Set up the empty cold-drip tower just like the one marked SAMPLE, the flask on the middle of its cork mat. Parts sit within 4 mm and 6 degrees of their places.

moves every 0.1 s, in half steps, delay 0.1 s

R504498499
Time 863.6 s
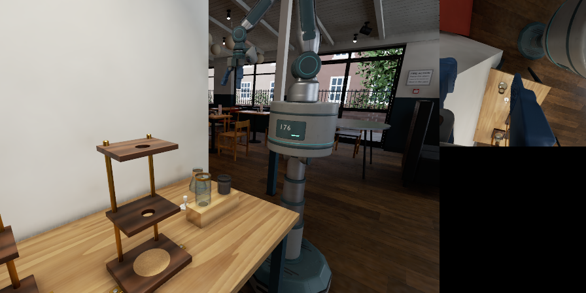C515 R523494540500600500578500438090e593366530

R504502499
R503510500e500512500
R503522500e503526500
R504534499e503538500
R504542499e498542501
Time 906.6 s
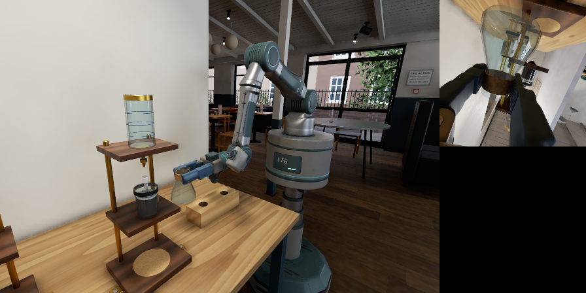C515 R472566398426514434566500425048e542468462

R538552436
R541560454
R540560470
R532548483
R522532489
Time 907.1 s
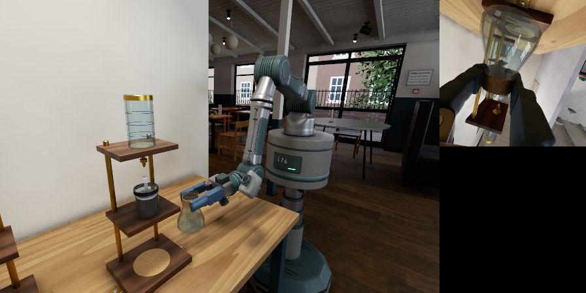C515 R481580382426514434566500425048e548482450

R512514496
R506504501
hold
hold
hold
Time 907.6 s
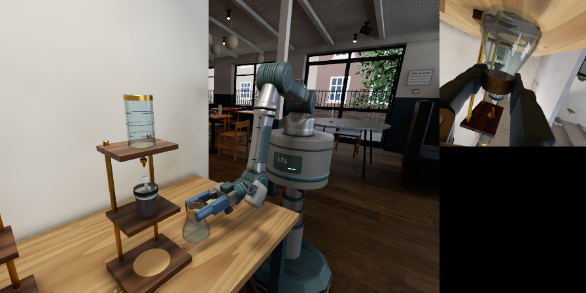C515 R484585380426514434566500425048e550486447

hold
hold
R500496503
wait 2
R501496502
hold
R494496495
R480498482
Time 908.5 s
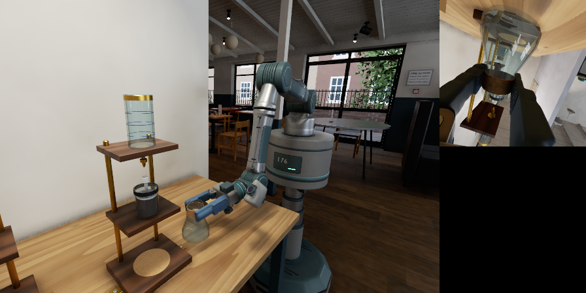C515 R483585380426514434566500425048e549486447

R463500468
R450502457
R441500451
R438500446
R442500448
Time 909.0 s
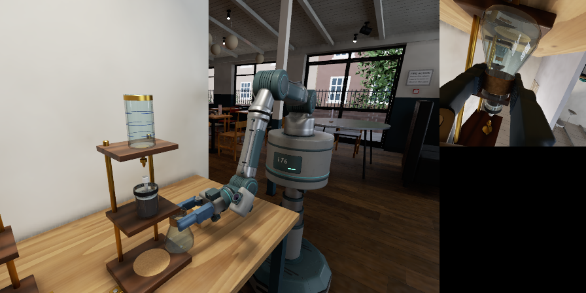C515 R471586369426513434566500425048e547492448

R448498454
R456498462
R468498471
R477496482
R485494489
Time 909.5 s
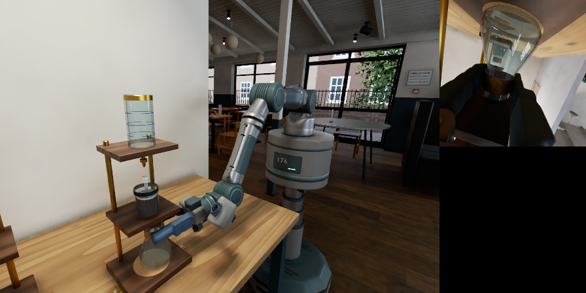C515 R459587358426514434566500425048e544503448

R493496493
R498498497
hold
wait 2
R502498503
R503500505
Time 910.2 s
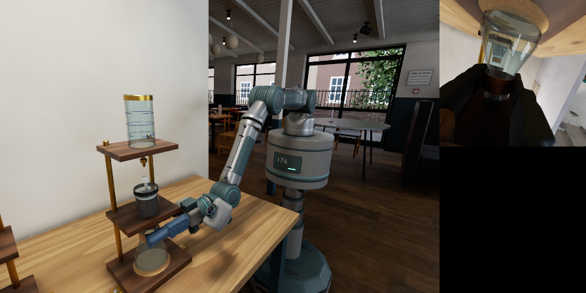C515 R457587357426514434566500425048e544506448

R503502505
R502502503
R501500502
hold
hold
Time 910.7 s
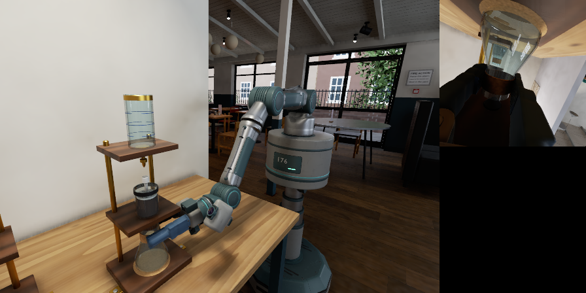C515 R457588357426514434566500425048e544506448

R501498502500500500511
hold
hold
hold
R509496506
R522496514
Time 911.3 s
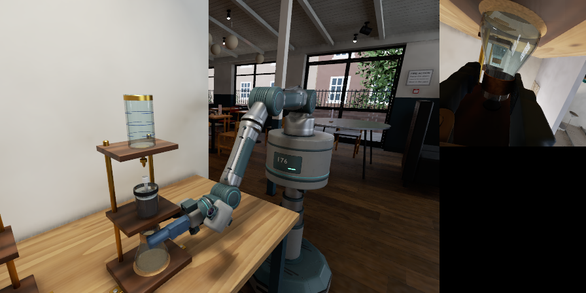C515 R457588357426514434566500425059e544507448

R534496525
R544496535
R552496546
R560496553
R564496556
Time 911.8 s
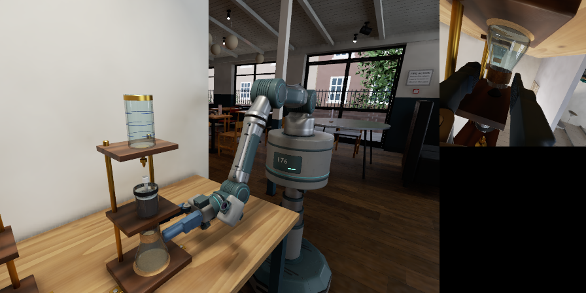C515 R467588364426514434566500425059e546498447

R565498557
R558498552
R545498539
R527498525
hold
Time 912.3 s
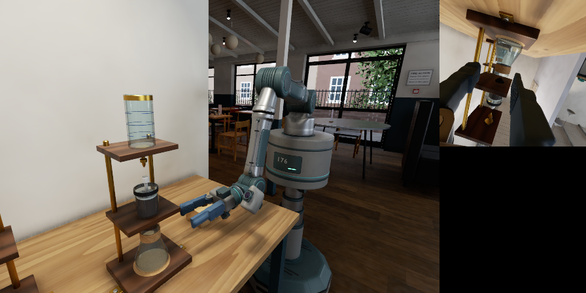C515 R482588377426514434566500425059e549490447

hold
R501496502
hold
hold
R501498502
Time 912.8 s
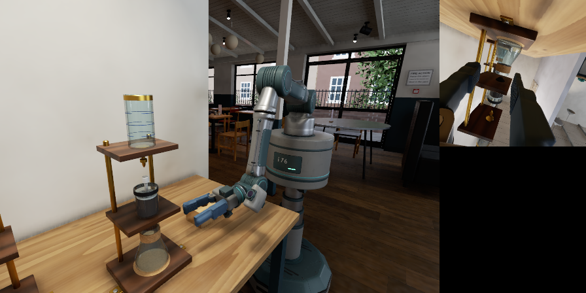C515 R483588379426514434566500425059e549489447

hold
hold
hold
hold
hold
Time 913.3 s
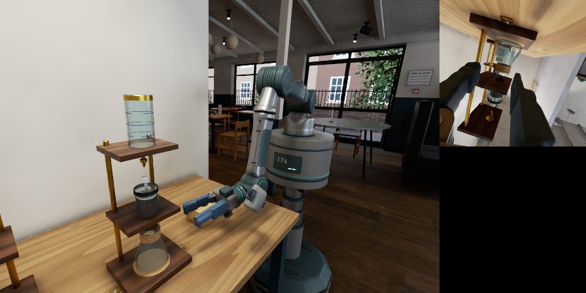C515 R483588379426514434566500425059e549489447

hold
hold
hold
hold
hold
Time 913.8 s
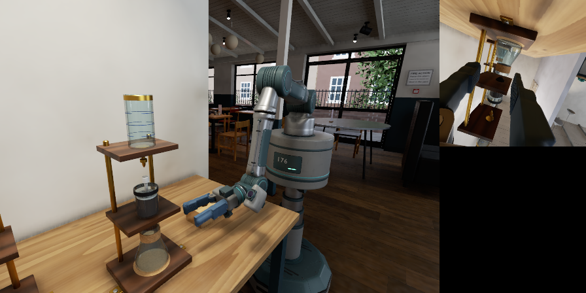C515 R483588379426514434566500425059e549489447

done
